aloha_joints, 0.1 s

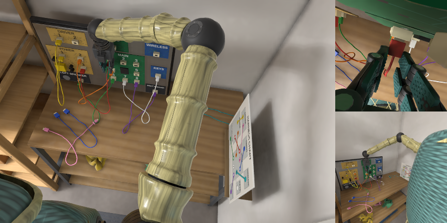R joints 115 29 46 89 -69 -60 67, 844 -171 1042, 7 -2 -100, -33 -94 0, 21. Torso joints 761. Camera 33 -214 1954, 49 -17 -85, -21 -98 8
[2.009, 0.500, 0.800, 1.561, -1.200, -1.039, 1.165, 0.19, 0.761]

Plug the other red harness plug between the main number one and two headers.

[2.008, 0.498, 0.797, 1.552, -1.207, -1.032, 1.163, 0.00, 0.761]
